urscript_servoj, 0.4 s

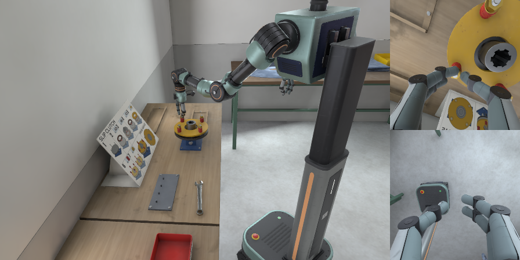R joints -8 28 121 29 -109 105, 363 -322 1040, 0 0 -100, 0 -100 0, 22, tips 0 -20 145, 12 19 146, -12 19 147. L joints 36 7 59 7 -93 -23, 612 297 1005, 5 -1 -100, -94 34 -5, 12, tips 0 18 144, 12 -2 141, -12 -20 146. Torso joints 931. Base. Camera -561 1053 1699, 70 -51 -50, -60 -80 -4
servoj([-0.1402, 0.4816, 2.1130, 0.5110, -1.9076, 1.8250]) # right
rq_move(211) # right
set_thumb([0.000, -0.020, 0.145]) # right
set_index([0.012, 0.019, 0.146]) # right
set_middle([-0.012, 0.019, 0.147]) # right
servoj([0.6299, 0.1247, 1.0312, 0.1182, -1.6162, -0.4054]) # left
rq_move(231) # left
set_thumb([0.000, 0.018, 0.144]) # left
set_index([0.012, -0.002, 0.141]) # left
set_middle([-0.012, -0.020, 0.146]) # left
set_torso([0.931])
set_base([0.000, 0.000, 0.0000])

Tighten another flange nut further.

set_index([0.012, 0.018, 0.146]) # right
servoj([0.6325, 0.1291, 1.0738, 0.1224, -1.6641, -0.4010]) # left
rq_move(175) # left
set_thumb([0.000, 0.029, 0.146]) # left
set_index([0.012, -0.027, 0.146]) # left
set_middle([-0.012, -0.028, 0.146]) # left
